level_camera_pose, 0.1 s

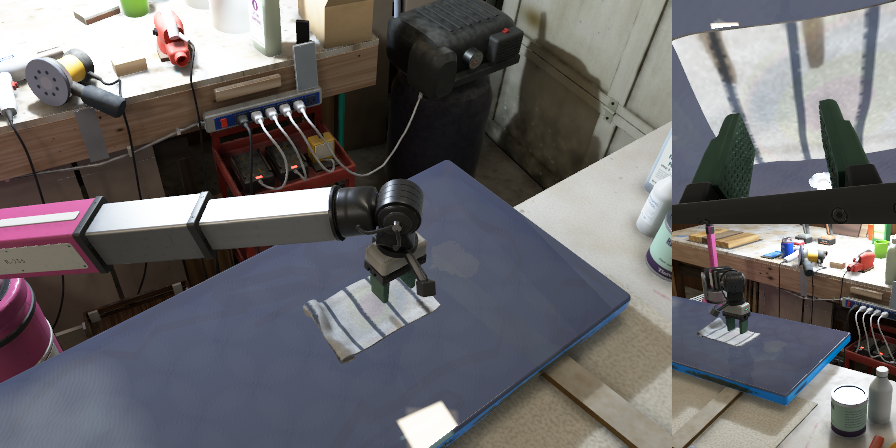R 112 864 716, 2 100 -3, -82 0 -57, 50. Camera 1867, 1 71 71, 100 -1 0
R528716429502600497418500443050

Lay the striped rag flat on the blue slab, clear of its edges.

R532721431501600500418501443050
